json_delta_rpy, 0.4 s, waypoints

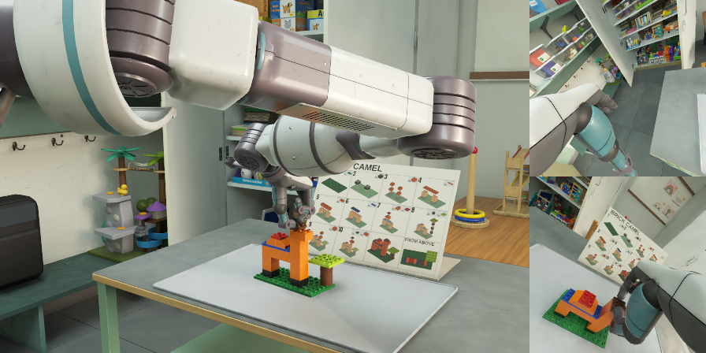R 710 -283 162, 6 -12 -99, 85 -52 12, 7, tips 24 39 133, 27 77 135, 9 55 81. L 683 236 465, 0 0 -100, -93 -37 0, 119, tips 22 14 152, 30 -130 154, 6 -130 154. Camera -559 -514 522, 96 23 -18, 24 -97 -1

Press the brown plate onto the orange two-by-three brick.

{"right": {"position": {"x": 1.0, "y": -4.1, "z": -2.7}, "rotation": {"roll": 3.9, "pitch": 1.1, "yaw": 0.1}, "grip": 0.00, "thumb": {"thumb_x": 1.0, "thumb_y": 4.0, "thumb_z": -1.1}, "index": {"index_x": 0.1, "index_y": -4.1, "index_z": -1.1}, "middle": {"middle_x": 0.0, "middle_y": 1.0, "middle_z": -0.8}}, "left": {"position": {"x": 0.4, "y": -0.2, "z": -0.2}}}
